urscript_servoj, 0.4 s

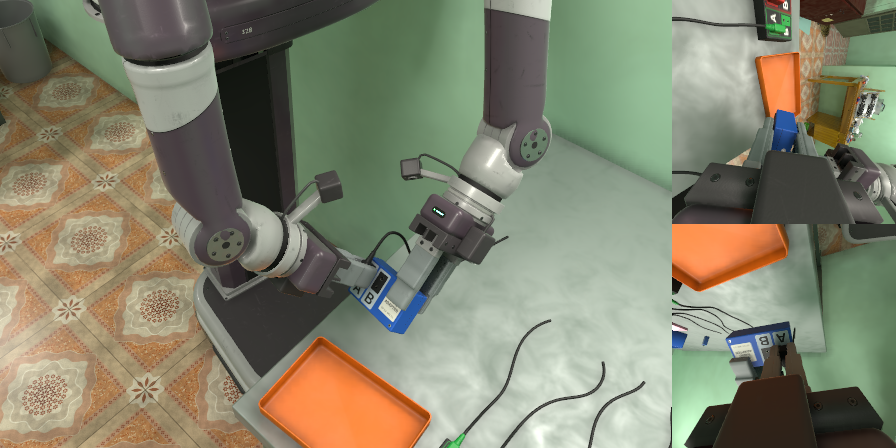R joints 15 32 67 70 80 47 -4, 413 -116 926, 19 69 -70, -97 4 -23, 10. L joints -17 48 50 61 96 42 -73, 479 -90 925, 14 -73 -67, -9 -68 73, 30. Torso joints 842. Camera 741 -391 1519, -52 38 -76, 59 81 0
servoj([0.2552, 0.5539, 1.1707, 1.2296, 1.4033, 0.8155, -0.0653]) # right
rq_move(227) # right
servoj([-0.2910, 0.8440, 0.8641, 1.0562, 1.6786, 0.7268, -1.2725]) # left
rq_move(173) # left
set_torso([0.842])

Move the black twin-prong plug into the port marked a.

servoj([0.2388, 0.5627, 1.2223, 1.1996, 1.5004, 0.8193, -0.1396]) # right
rq_move(255) # right
servoj([-0.2910, 0.8387, 0.8632, 1.0624, 1.6883, 0.7440, -1.2529]) # left
rq_move(202) # left
